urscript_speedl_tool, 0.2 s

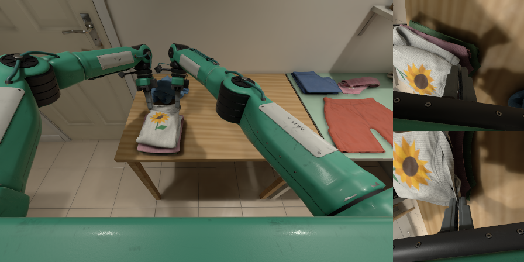R -87 511 535, -10 86 -50, -2 50 87, 4. L -210 512 530, 8 86 -50, 1 50 87, 4. Base. Head 0 53. Camera 592, 0 80 60, 100 0 0

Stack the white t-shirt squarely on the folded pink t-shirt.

speedl(in_tool([-0.007, 0.018, 0.027, -0.02, 0.00, 0.00]), a=5) # right
rq_move(250) # right
speedl(in_tool([0.008, 0.012, 0.028, -0.04, 0.00, 0.00]), a=5) # left
rq_move(249) # left
set_base([0.000, 0.000, 0.00])
set_head([0.00, 0.00])
